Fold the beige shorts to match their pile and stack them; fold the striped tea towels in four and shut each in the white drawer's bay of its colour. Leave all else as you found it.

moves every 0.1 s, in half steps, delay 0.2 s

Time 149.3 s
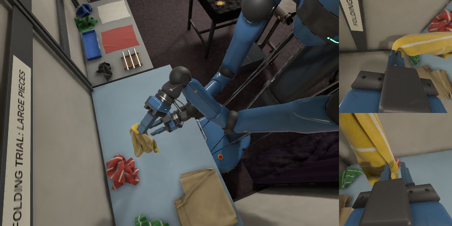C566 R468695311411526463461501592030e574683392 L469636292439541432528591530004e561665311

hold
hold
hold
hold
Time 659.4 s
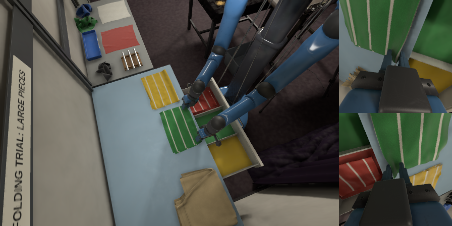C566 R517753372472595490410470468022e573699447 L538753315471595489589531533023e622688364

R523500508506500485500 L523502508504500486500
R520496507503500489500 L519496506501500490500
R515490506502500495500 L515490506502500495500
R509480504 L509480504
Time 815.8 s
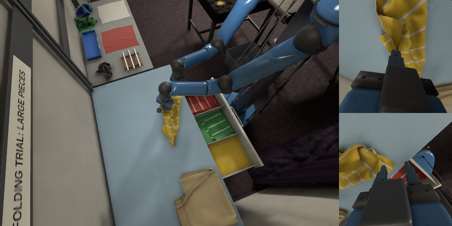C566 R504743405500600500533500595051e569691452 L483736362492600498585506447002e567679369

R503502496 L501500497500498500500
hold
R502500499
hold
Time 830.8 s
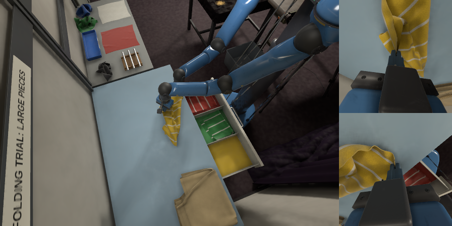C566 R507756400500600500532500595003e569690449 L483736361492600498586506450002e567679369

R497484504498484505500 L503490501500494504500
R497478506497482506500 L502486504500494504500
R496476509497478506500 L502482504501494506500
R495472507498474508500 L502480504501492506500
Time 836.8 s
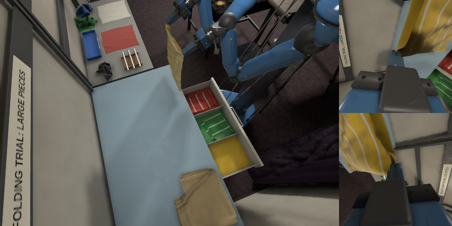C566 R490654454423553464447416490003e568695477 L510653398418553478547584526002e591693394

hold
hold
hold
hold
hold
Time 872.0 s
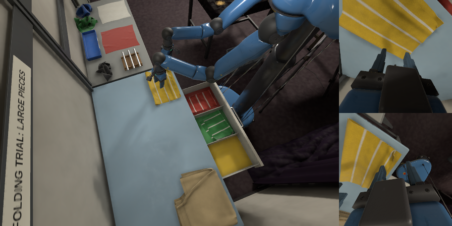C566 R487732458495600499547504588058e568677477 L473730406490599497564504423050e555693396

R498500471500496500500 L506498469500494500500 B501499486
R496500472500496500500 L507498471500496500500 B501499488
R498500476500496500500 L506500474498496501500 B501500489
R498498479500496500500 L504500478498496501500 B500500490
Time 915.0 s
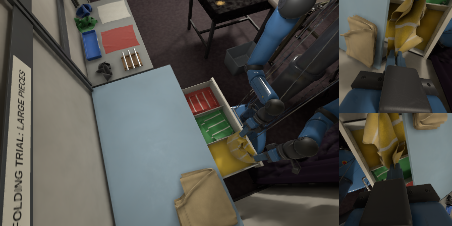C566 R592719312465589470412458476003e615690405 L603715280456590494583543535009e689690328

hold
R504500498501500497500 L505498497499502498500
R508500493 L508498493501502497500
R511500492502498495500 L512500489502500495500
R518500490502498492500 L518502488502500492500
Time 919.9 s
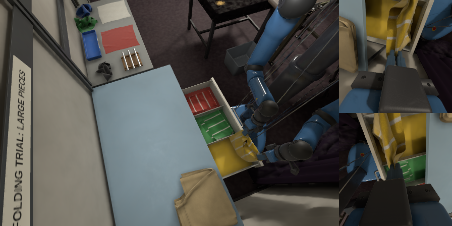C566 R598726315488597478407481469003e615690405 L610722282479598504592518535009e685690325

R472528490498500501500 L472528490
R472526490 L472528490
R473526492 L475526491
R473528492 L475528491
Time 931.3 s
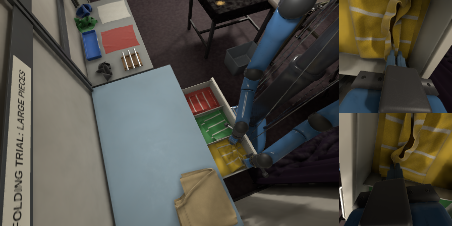C566 R598780315506598484433492427003e613689395 L613778284497599510594500535015e676688319

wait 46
R500500500
R500502500 L500502500
R500504500
L501502502
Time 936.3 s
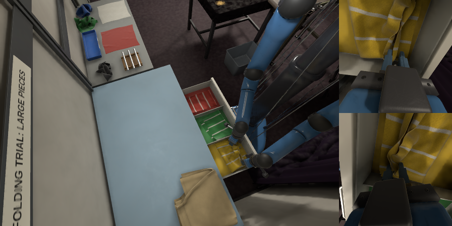C566 R598780315506598484433492426020e613689395 L613778283497599510594500534021e676688319

R506502503 L506502503
R515502508 L512502505
R521502509 L515500506
R522500511 L515498506
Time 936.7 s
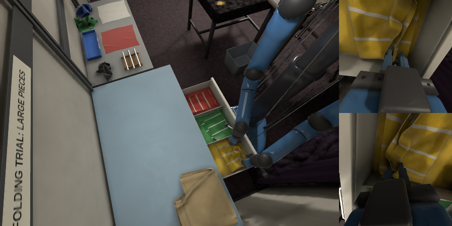C566 R599781315506598484433492426020e613689395 L613779284497599510594500534021e676688319

R521496509 L515498506
R518492508 L515496506
R509484504 L508486502
R504474503 L503476501
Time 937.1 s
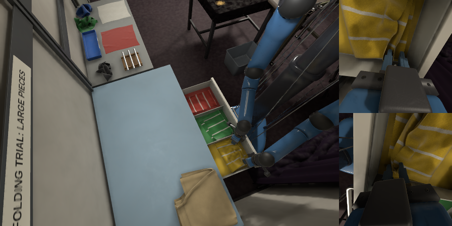C566 R604781318506599484433492426020e614690399 L617778285497599510594500534021e680689322

R500460500 L497464499
R495450498 L495454498
R488442495 L492448498
R485442492 L489448497
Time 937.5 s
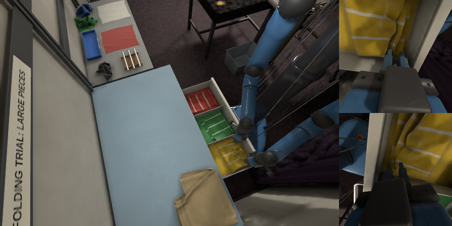C566 R605775318506598484433492426020e615690402 L617773285497599510594500535021e682689323

R485452492 L489456497
R487466493 L491470496
R494484497 L496484497
R499496498
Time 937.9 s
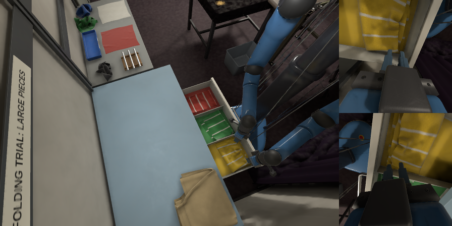C566 R602763317506598484433492427020e615690403 L615762285497599509594500535021e682690323

hold
hold
R499496503 L505498504498500501497
R498490508501504502500 L512496509497500504496
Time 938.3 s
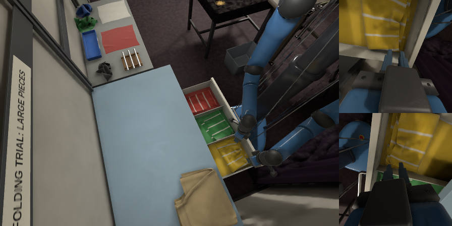C566 R601761316506598484433492426020e615690403 L615760284497599510594500535021e682690323

R496482514502508504500 L524494514496500505500
R496474518502510504500 L533492519494500506500
R494468523503514505500 L537492523493500508500
R494466526505516504500 L539494526491500509495
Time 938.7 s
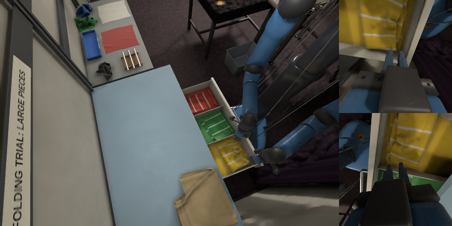C566 R600758318504599484430492429020e615690404 L619759287494600507594503535017e686690326

R493466529505516504500 L538498527491500509500
R491466530503516505500 L535502527491500509500
R491466534503514505500 L533508528491500509500
R490464535502514504500 L531512529491500509497
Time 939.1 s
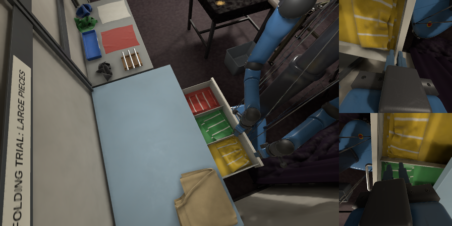C566 R599751324499599487422491438020e616690409 L627759293487599501593512534012e699689334

R489466538502516504500 L528514526492500511500
R490466540503516505500 L521516523492500511500
R489468538503516505500 L514520522492498511500
R487470539503516505500 L504524520494500510500
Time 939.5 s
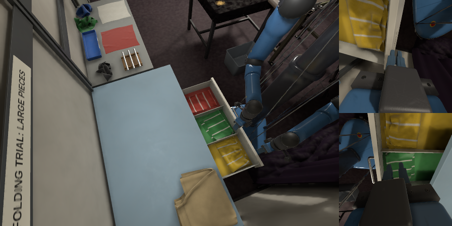C566 R596743332494599488416489447020e618690416 L633761299480598494592521533007e711687341

R488472541503516505500 L502530520496500509500
R489474542503516505500 L499534519498500508503
R487476543503514505500 L498534513498500508503
R486478542503510505500 L495530507498500508503
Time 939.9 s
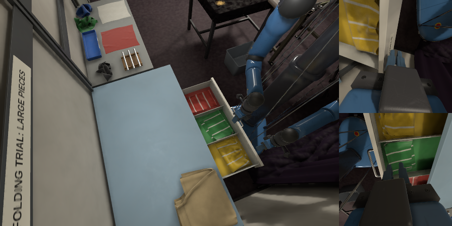C566 R593736341489599491410486458020e620689422 L634767303473596490590529532007e718685342

R486482542502508504500 L489526506499500507500
R487486539502506504500 L484520504498500505497
R488490529 L486514503
R492494518501502502500 L489508501499500503500
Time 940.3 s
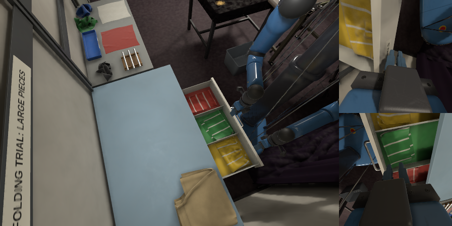C566 R590731351485599493408484465020e622687429 L632774305468594489588534532008e718685341

R496498509 L493502499
hold
hold
L497500499
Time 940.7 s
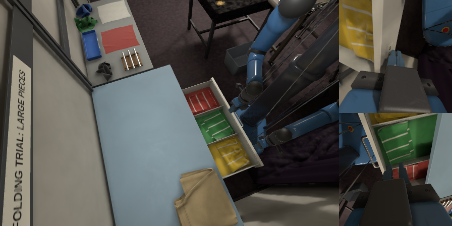C566 R589730354484598494408483466020e624686432 L630775305466593488588536532004e717685340

hold
L492500498
L486500496501500502500
L483500493499500503500
L480500493
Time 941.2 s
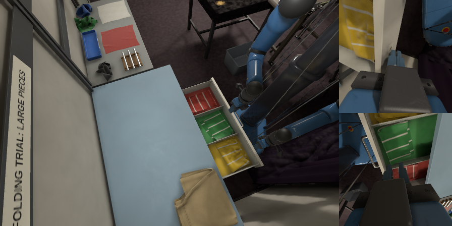C566 R589730354484598494408483466020e624686432 L629776305466593488588536532004e715686339

L475500491499500503500
L469500489
L466500487499500503500
L464500488498500505500
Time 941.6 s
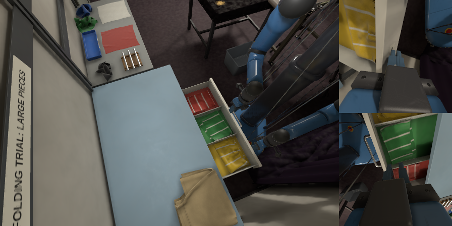C566 R589730354484598494408483466020e624686432 L626776303465593487587537532004e713687338

R500498500 L463500486498500505500
L463498486498500505500
R500500500 L460498485
L458498486497500504500
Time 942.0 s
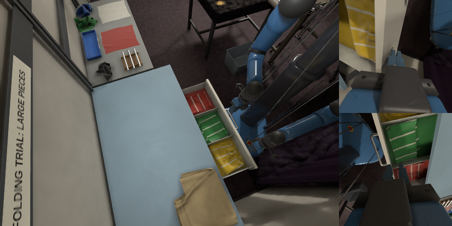C566 R589730354484598494408483466020e624686432 L618776301462592487586540531003e707688336

L458500486498500505500
L460500485498500505500
L460500485498500505500
L460498485498500505500
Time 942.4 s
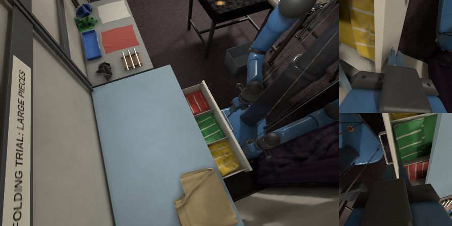C566 R589730354484598494408483466020e624686432 L608776297459590486585543531004e699690332

L460498485498500505500
L458498486
L458500486497500504500
L458500486498500505500
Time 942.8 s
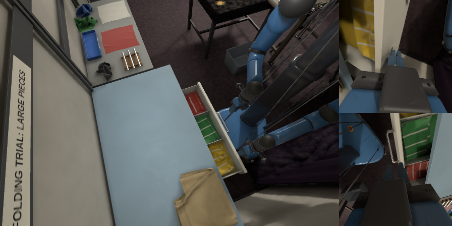C566 R589730354484598494408483466020e624686432 L601776294456589485583546530003e694690330

L460500485498500505500
L461498487498500505500
L461498487498500505500
L461498487498500505500
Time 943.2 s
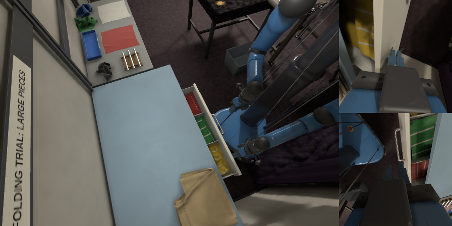C566 R589730354484598494408483466020e624686432 L592776291454587484582549530004e686690327

L461500487497500504500
L463500486497500504500
L467500489498500505500
L467500489
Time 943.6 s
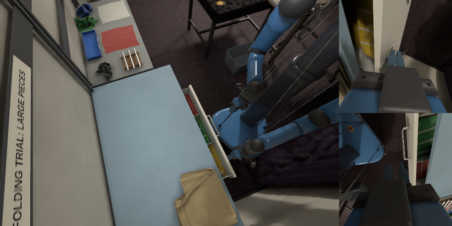C566 R589730354484598494408483466020e624686432 L583776288451585483580552529004e678689324

L469500489499500503500
L472498490499500503500
L475498491499500503500
L475498491497500504500
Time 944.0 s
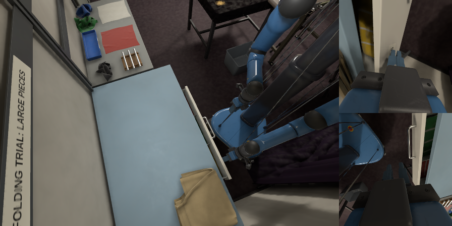C566 R589730354484598494408483466020e624686432 L576776285449584482579554529004e671688321

L478500494
L481500494499500503500
L486500496
L489500497
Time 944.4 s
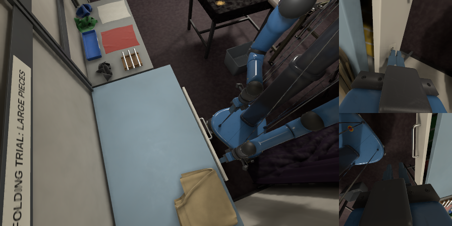C566 R589730354484598494408483466020e624686432 L571776283447583481578556528004e666686319

L492500498
L495500498499500503500
hold
hold
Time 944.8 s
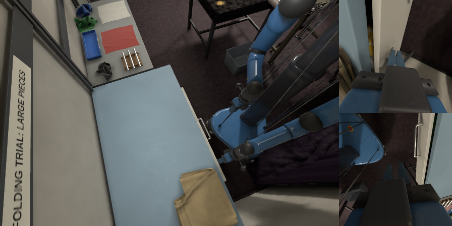C566 R589730354484598494408483466020e624686432 L568776282447582481577557528004e663685318

L497498499
L495498498
L491498496
L488498495
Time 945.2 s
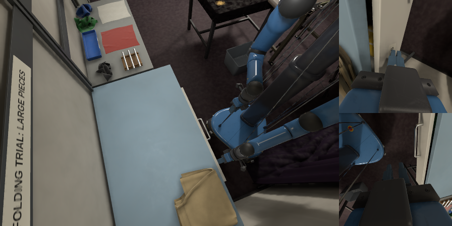C566 R589730354484598494408483466020e624686432 L568776282446582481577557528003e663685318

L486498496500500500500
L486498496
L489498497
L489498497
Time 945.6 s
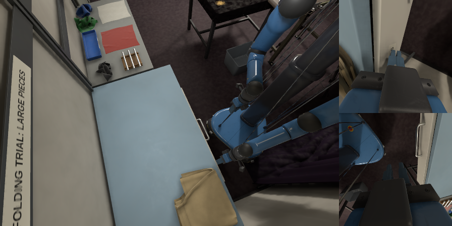C566 R589730354484598494408483466020e624686432 L566776282446582481577557528003e660684317

L489498497
L492498498
L492498498
L492498498
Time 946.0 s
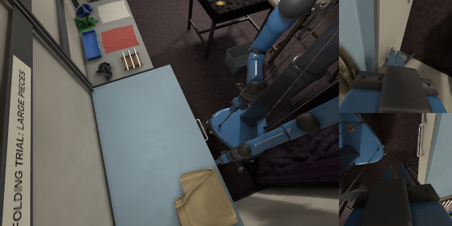C566 R589730354484598494408483466020e624686432 L564776281446582481577557528003e657683316

L492498498
L492498498
hold
L495498498
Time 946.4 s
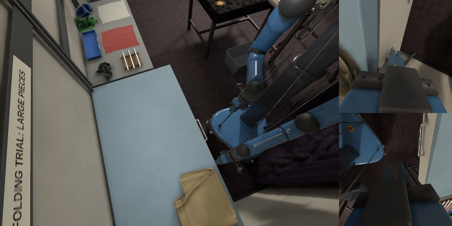C566 R589730354484598494408483466020e624686432 L562776280446582481577557528003e655682315

L492498498
hold
L492500498
L489500497
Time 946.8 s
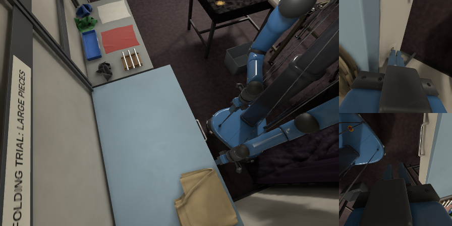C566 R589730354484598494408483466020e624686432 L562776280447582481577557528003e654681315

L499500498500500500500
hold
hold
hold
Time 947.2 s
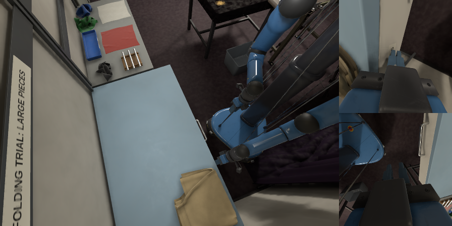C566 R589730354484598494408483466020e625686432 L562776280447583481578557528003e654681315

L497500499
hold
L500500500
L505496502
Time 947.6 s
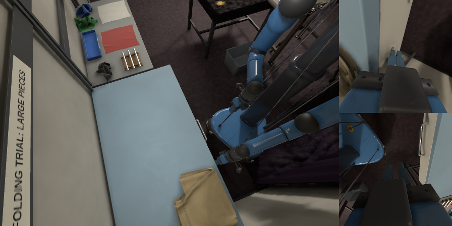C566 R589730354484598494408483466020e624686432 L562776280447582481578557528003e654681315

L516492505500500500500
L533488511503500496500
R503500501500500500540 L545482516503500494500
R502500499500500500540 L551474518502500492500
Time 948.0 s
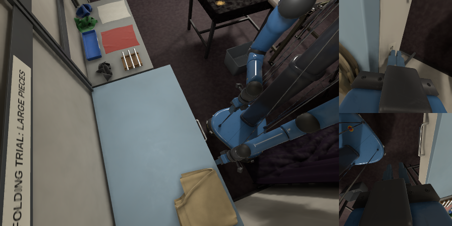C566 R589730354484599494408483466020e624686432 L564775281447583481578556528004e657683316

R500498500500500500540 L552468517502500492507
R498498501500500500540 L551462518503500489500
R500500500500500500540 L551456518502500487519
R500500500500500500536 L548450517504500486500
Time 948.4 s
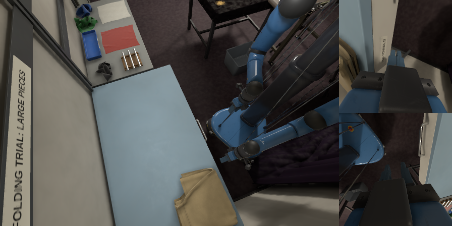C566 R589730354484599494408483466037e624686432 L575768285452586483581551530004e671688321

L548448517505500488512
L547446515505500488500
L544446515504500486511
L544444515504500486500
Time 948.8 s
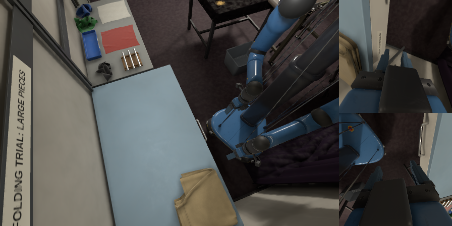C566 R589730354484599494408483466080e624686432 L586757289460591486585542531035e682690325

L545446516505500488512
L543448516505500488500
L539450513503500489511
L536454512502500492500
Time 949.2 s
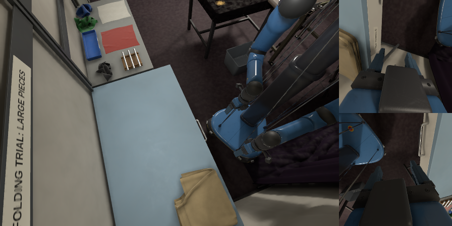C566 R589730354484599494408483466080e624686432 L596744292468594489588534532058e688690328

L532460512502502492511
L525466509503502494500
L520472507502500495500
L514482504
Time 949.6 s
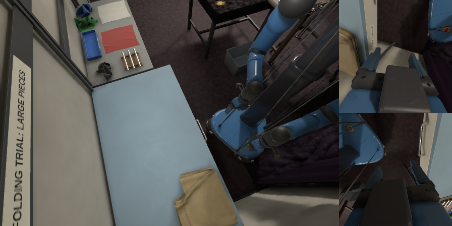C566 R589730354484599494408483466080e624686432 L603734295474596490590528532080e692690329

L508490502501500497500
L503496501
hold
hold
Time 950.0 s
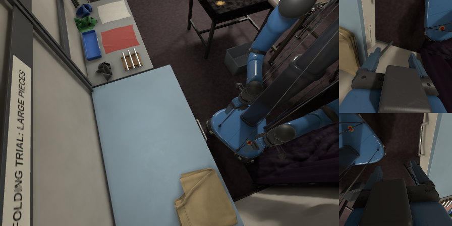C566 R589730354484599494408483466080e624686432 L606731296476597491591525533080e693690330

hold
hold
hold
hold
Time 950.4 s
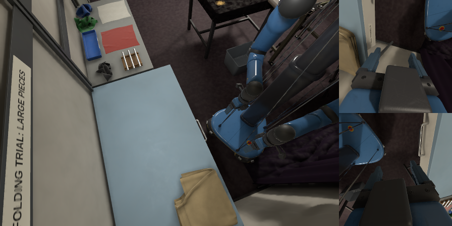C566 R589730354484599494408483466080e624686432 L606731296476597491591525533080e693690330

hold
hold
hold
hold
